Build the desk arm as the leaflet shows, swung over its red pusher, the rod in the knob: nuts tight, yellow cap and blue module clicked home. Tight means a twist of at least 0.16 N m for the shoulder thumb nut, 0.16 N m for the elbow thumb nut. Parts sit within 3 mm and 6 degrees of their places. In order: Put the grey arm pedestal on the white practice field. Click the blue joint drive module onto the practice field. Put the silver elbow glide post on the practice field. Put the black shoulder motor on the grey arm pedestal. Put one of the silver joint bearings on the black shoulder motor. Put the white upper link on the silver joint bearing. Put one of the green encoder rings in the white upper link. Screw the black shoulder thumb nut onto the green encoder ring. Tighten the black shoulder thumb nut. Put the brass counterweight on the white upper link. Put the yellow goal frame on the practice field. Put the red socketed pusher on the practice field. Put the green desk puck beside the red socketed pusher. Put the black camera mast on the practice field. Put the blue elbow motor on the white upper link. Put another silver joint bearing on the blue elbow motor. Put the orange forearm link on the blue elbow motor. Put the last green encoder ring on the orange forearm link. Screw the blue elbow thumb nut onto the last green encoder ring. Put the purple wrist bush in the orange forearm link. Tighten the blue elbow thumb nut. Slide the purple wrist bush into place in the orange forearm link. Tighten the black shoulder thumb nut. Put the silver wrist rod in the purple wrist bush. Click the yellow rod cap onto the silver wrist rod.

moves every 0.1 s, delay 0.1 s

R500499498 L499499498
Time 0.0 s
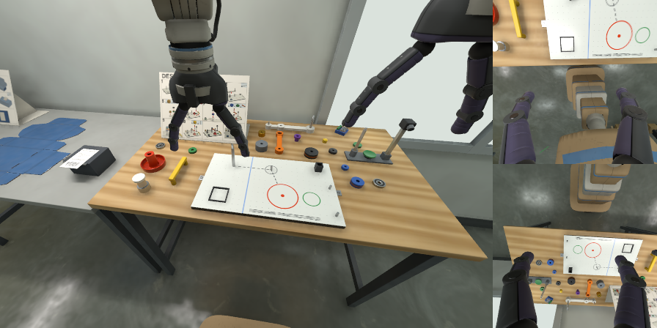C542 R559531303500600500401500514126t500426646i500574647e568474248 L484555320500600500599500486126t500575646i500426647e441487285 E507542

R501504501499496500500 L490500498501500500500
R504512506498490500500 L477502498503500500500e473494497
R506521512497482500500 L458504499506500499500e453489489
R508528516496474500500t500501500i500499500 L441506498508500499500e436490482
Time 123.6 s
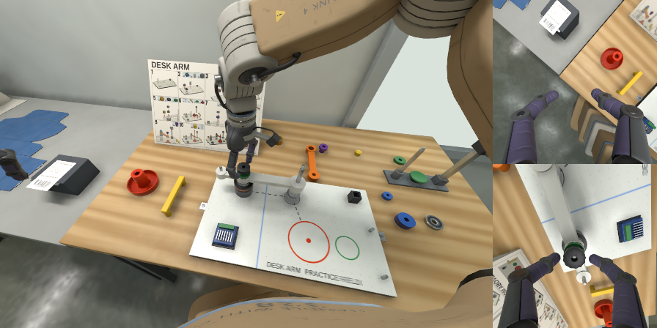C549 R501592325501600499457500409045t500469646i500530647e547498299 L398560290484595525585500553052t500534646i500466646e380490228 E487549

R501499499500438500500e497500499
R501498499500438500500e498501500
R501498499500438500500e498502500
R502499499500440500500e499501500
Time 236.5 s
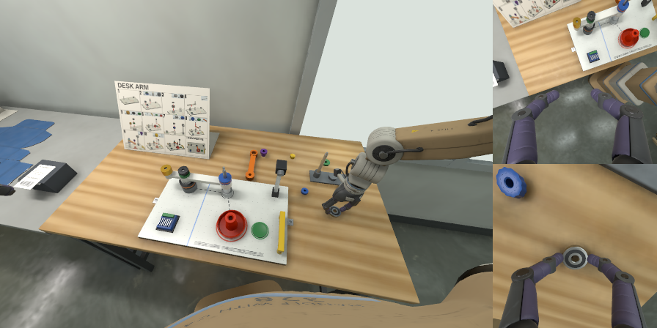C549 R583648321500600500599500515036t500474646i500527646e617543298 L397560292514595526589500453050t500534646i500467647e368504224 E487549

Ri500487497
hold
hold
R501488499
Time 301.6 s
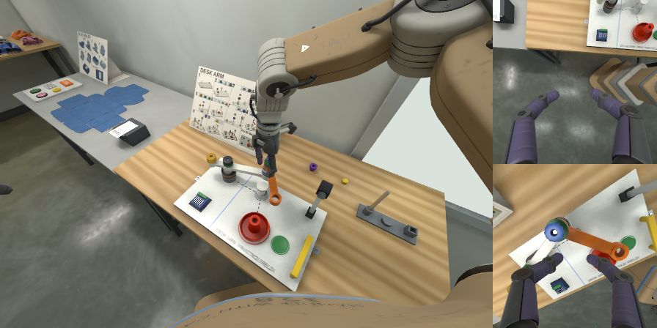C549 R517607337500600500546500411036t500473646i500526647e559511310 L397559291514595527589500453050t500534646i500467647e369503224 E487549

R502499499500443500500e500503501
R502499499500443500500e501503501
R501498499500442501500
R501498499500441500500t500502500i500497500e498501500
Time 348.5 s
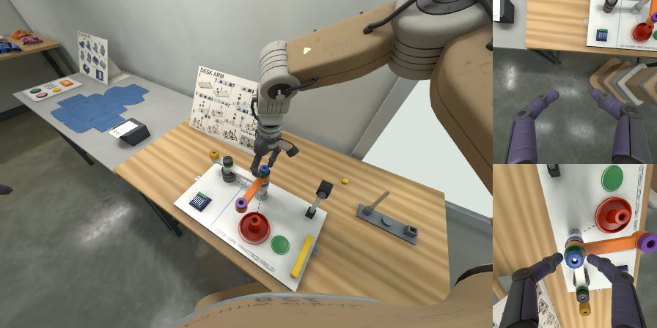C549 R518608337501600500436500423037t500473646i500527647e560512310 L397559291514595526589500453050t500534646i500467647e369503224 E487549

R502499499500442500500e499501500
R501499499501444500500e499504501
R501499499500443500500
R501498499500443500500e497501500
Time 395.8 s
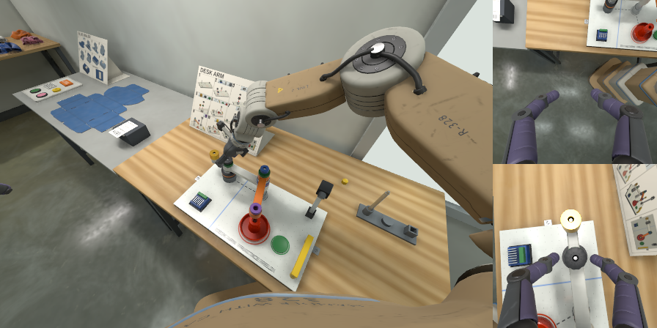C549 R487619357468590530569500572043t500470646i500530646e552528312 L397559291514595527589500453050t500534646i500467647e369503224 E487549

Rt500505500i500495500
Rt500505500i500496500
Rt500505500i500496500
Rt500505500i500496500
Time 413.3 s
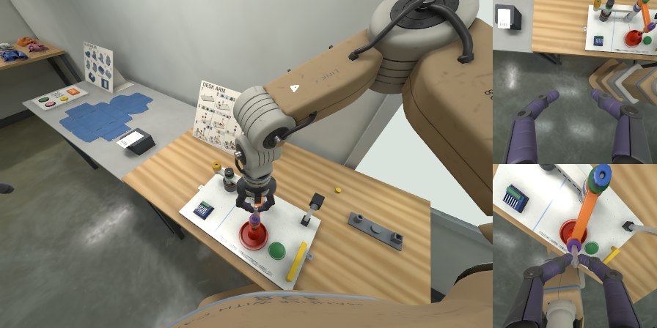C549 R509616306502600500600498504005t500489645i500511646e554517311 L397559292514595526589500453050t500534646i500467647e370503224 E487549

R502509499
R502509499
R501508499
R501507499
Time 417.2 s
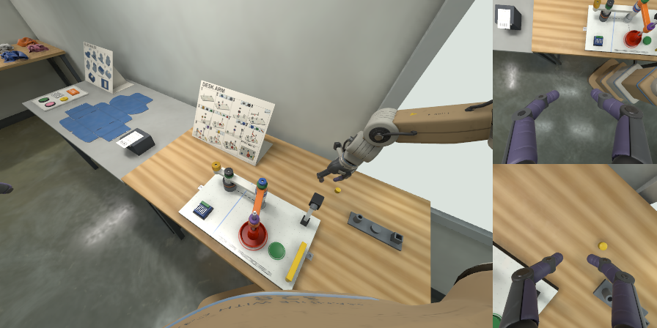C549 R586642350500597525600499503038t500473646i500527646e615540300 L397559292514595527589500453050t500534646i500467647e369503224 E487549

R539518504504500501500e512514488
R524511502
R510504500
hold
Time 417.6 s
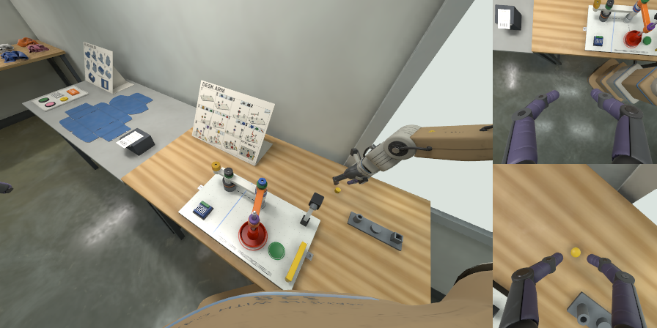C549 R603651352499596529600500503038t500473646i500527646e620546295 L397559292514595527589500453050t500534646i500467647e369503224 E487549

R498498499
hold
hold
hold
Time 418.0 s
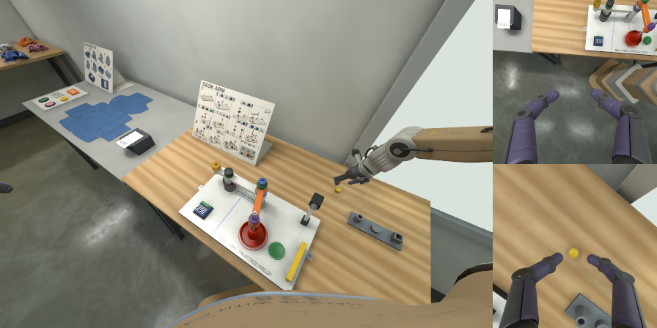C549 R603651353499596530600500503038t500473646i500527646e621546294 L397559292514595526589500453050t500534646i500467647e369503224 E487549

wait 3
R498498499
hold
R498498499
hold
hold
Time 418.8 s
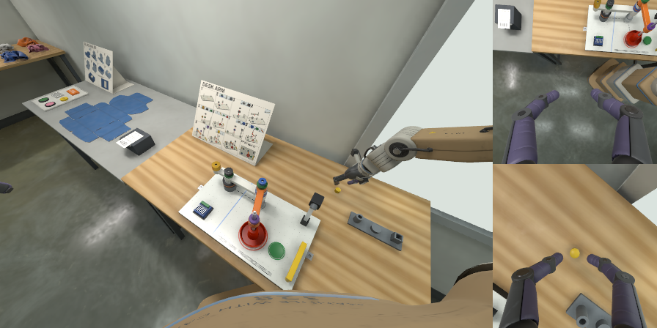C549 R603651353499596530600500503038t500473646i500527646e620546294 L397559292514595526589500453050t500534646i500467647e369503224 E487549

R500508499
R500518500500499500500
R500524499
R500524499
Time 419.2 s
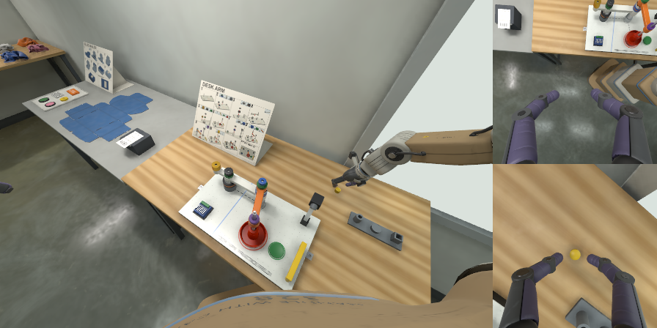C549 R603658353499596529600500504038t500473646i500527646e618550296 L397559292514595526589500453050t500534646i500467647e369503224 E487549

R500519499
R500512499
R500504499
hold
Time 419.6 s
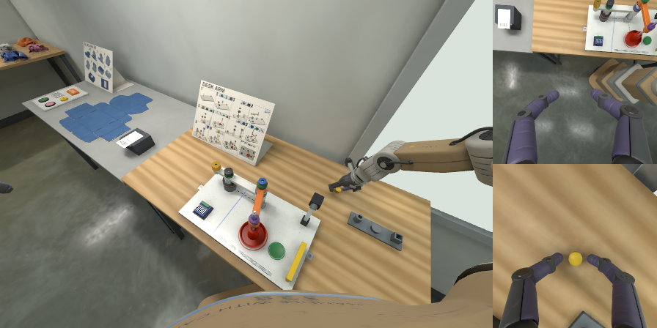C549 R602664353499596529600500504038t500473646i500527646e615554297 L397559292514595526589500453050t500534646i500467647e369503224 E487549

hold
Rt500506500i500495500
hold
hold
Rt500506500i500495500
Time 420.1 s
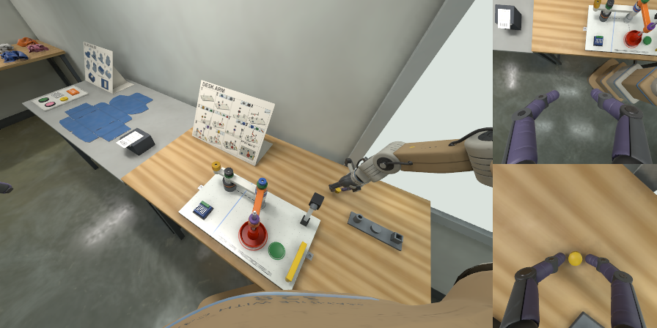C549 R603664353499596529600500504028t500478646i500523646e615554297 L397559292514595526589500453050t500534646i500467647e369503224 E487549

Rt500505500i500495500
Rt500505500
Rt500506500i500495500
Rt500501500i500499500
Rt500511495i500483493
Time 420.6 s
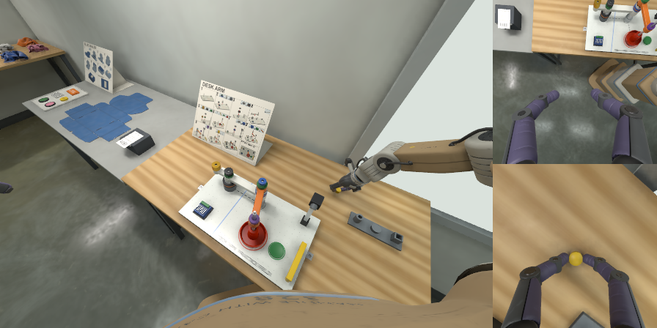C549 R603664353499596530600500504018t500484647i500519647e615554297 L397559292514595526589500453050t500534646i500467647e369503224 E487549

Rt500522488i500467483
Rt500529483i500458474
hold
hold
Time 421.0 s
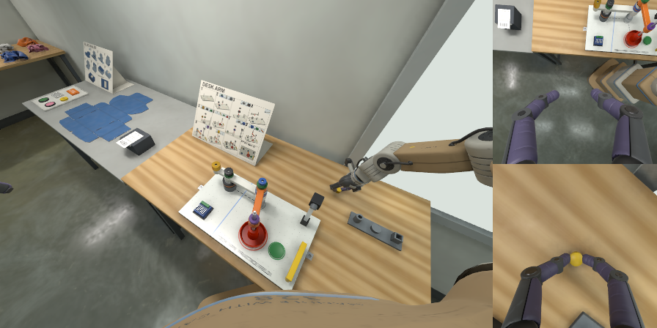C549 R603664353499596530600500504015t500486645i500518646e615554297 L397559292514595526589500453050t500534646i500467647e369503224 E487549

R499485498
R495470498500499500500
R483456497500498500500
R470450495500497500500
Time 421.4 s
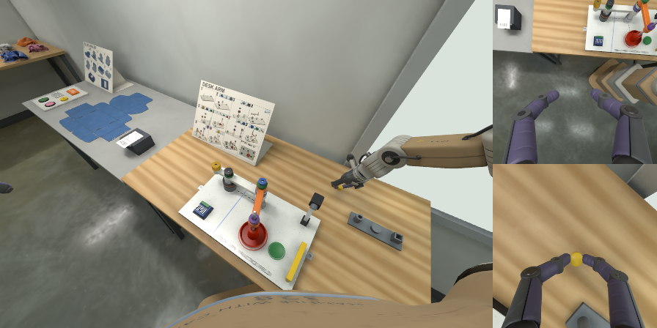C549 R601656353499595530600500505014t500487645i500518646e618550296 L397559292514595526589500453050t500534646i500467647e369503224 E487549

R458450491500496500500
R450453488499495500500
R447459484499494499500
R443461481499494499500e479480517 Le500500502
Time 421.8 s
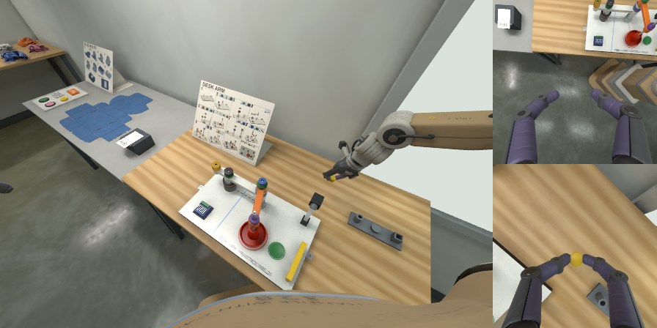C549 R583636349497595530599500511014t500487645i500518646e620541296 L397559292514595526589500453050t500534646i500467647e369503224 E487549

R443466477499494500500e474481520
R443469474499494500500e469482521
R443471470499494500500e463484522
R444473468499494500500e458481521
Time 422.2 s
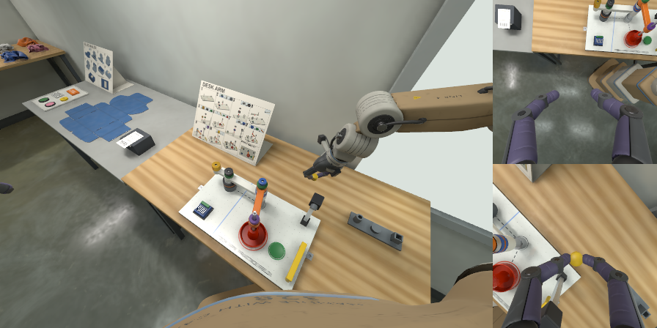C549 R560623340495595530598499520014t500487645i500518646e611533303 L397559292514595526589500454050t500534646i500467647e369503224 E487549

R445476465499494500500
R445478461499494500500
R448480459499495500500e441475512
R450483456500495500500e433470506
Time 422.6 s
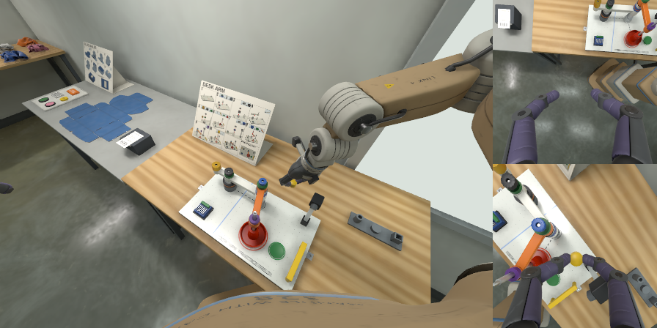C549 R533612323492595529596500529014t500487645i500518646e585522312 L397559292514595526589500454050t500534646i500467647e369503224 E487549

R454487454500496500500e431469498
R458491453499496500500e434478492
R470499463499497500500e451493492
R482505475e467503495
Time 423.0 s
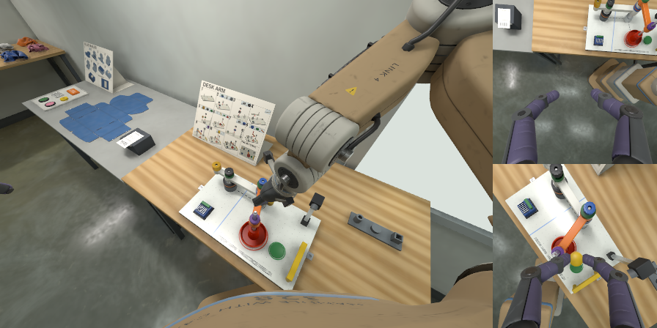C549 R517609308491595529594499534014t500487645i500518646e564513312 L397559292514595526589500454050t500534646i500467647e370503225 E487549

R492505487
hold
hold
hold
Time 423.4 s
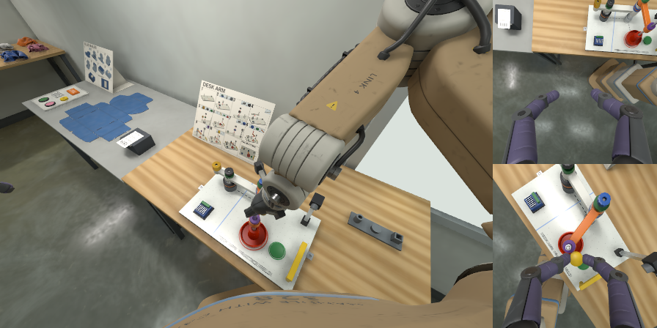C549 R514611303491595528594499534014t500487645i500518646e554514310 L397559292514595526589500453050t500534646i500467647e370503225 E487549

hold
hold
Rt500526486i500458474
hold
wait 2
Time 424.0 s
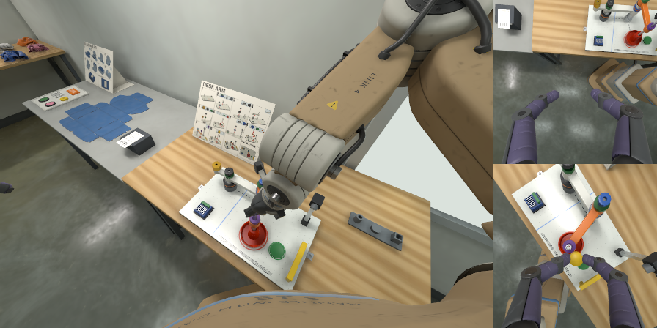C549 R514611303490596528594499534014t500486645i500518646e554514310 L397559292514595526589500453050t500534646i500467647e370503224 E487549

hold
R503499499
hold
R503499499
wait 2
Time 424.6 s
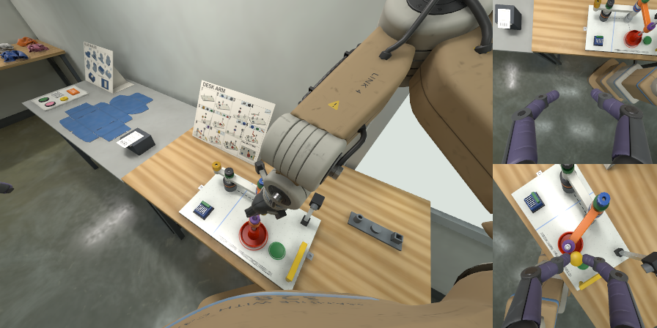C549 R514611303490596528594499534014t500486645i500518646e555514310 L397559292514595526589500453050t500534646i500467647e369503225 E487549

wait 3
R494500502
R487502504
R487506504
R491509503
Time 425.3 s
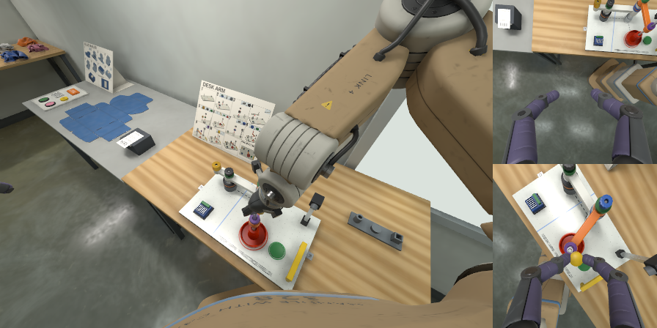C549 R511611304491596528594499534014t500486645i500518646e553515310 L397559292514595527589500453050t500534646i500467647e369503225 E487549

R496509501
R500507499
R502507499
R501508499
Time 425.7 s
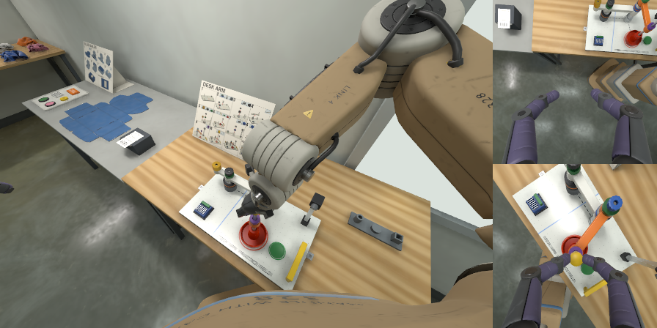C549 R509615305491596528594499534014t500486645i500518646e551519311 L397559292514595526589500453050t500534646i500467647e370503224 E487549

R501508499
R502508499
hold
Rt500528484i500460476
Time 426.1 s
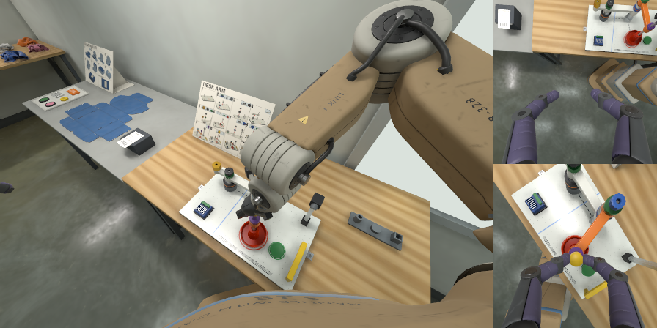C549 R508618306490595528594499534014t500486645i500517645e550521311 L397559292514595527589500453050t500534646i500467647e370503225 E487549

hold
hold
hold
R502503499
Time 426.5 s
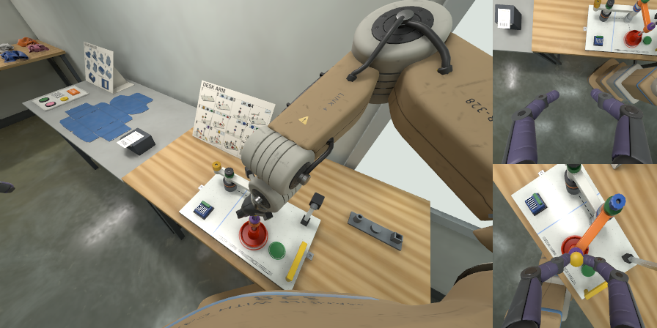C549 R509618306490595529594499534014t500487644i500518645e550521312 L397559292514595526589500453050t500534646i500467647e370503225 E487549

R502501499t500521489i500468484
R502501499t500507497i500488496
Rt500499500i500501500
Rt500497500i500503500
Rt500496500i500504500
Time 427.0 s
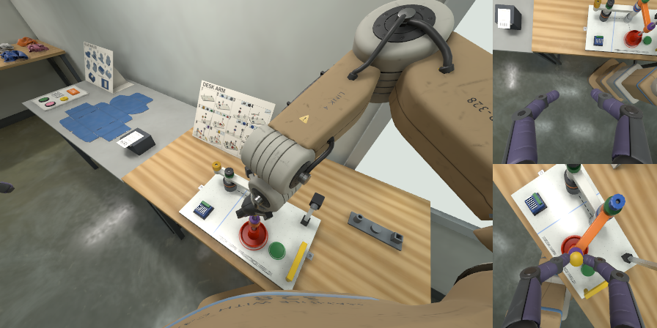C549 R509617306490595528594499534017t500485645i500519645e551520311 L397559292514595526589500453050t500534646i500467647e370503225 E487549

Rt500488501i500509501
Rt500488501
Rt500492501i500504501
R502497499
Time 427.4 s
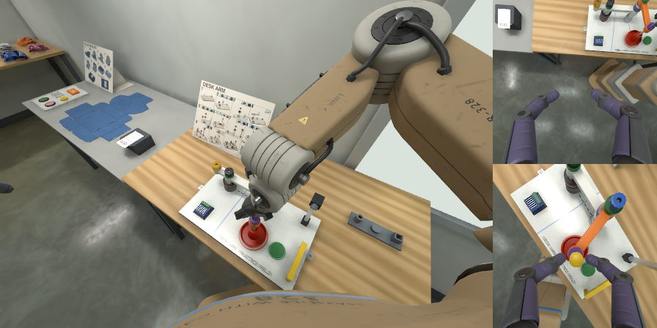C549 R509618306490596528594499534034t500475646i500526646e550521311 L397559292514595526589500453050t500534646i500467647e370503224 E487549

R502489499
R500479498t500493500i500506500
R496469493t500484500i500516500
R490464487e493465485
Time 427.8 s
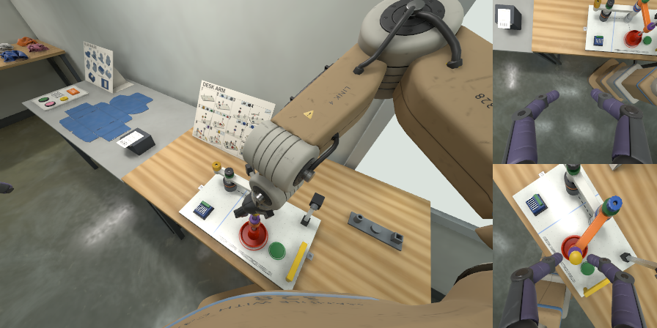C549 R509614305490595528594500534039t500471646i500528646e551517310 L397559292514595526589500453050t500534646i500467647e370503224 E487549

R482466479e481461477
R477471473e475470476
R478479474e477483481
R484487480
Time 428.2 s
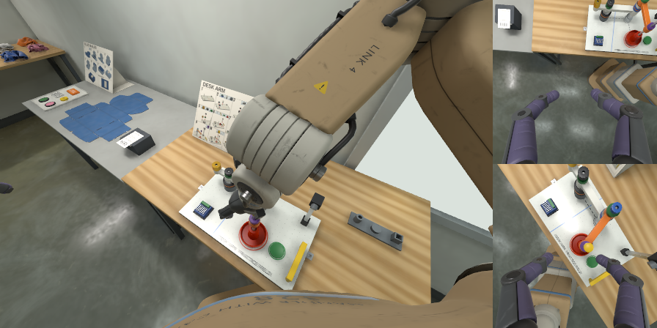C549 R501600298490595528594499534068t500457646i500542647e544504302 L397559292514595526589500453050t500534646i500467647e369503225 E487549

R492494489
hold
hold
hold
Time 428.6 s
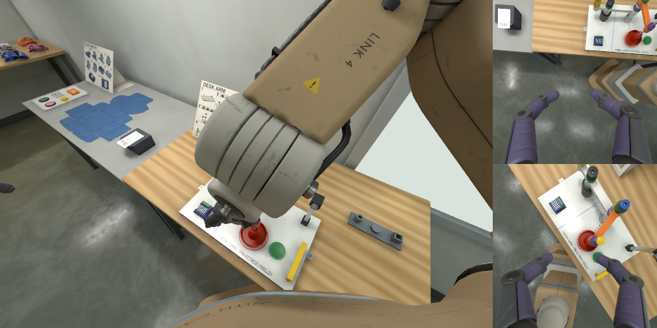C549 R497597293491596528594499534069t500457646i500543646e540501299 L397559292514595526589500453050t500534646i500467647e370503225 E487549

hold
hold
hold
hold
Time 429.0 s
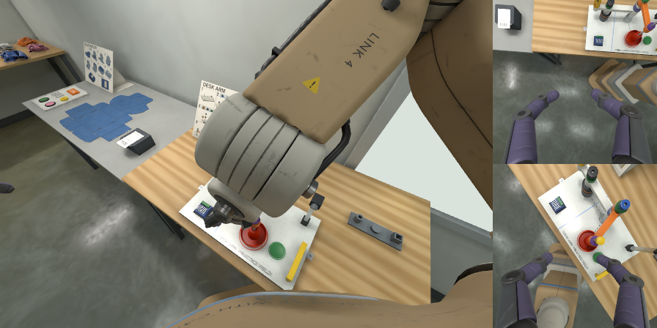C549 R497597293490596528594499534069t500457646i500543646e540501299 L397559292514595526589500453050t500534646i500467647e370503225 E487549

hold
hold
hold
hold
